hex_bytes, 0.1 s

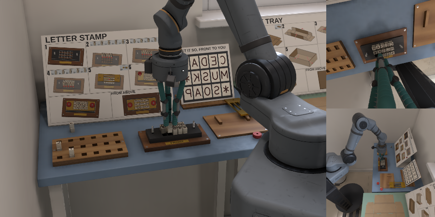R 9 581 1156, -2 100 0, 74 1 67, 14. Base. Camera 658, -1 43 91, 100 2 0

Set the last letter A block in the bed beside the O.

80380281B800800800FFF800800800
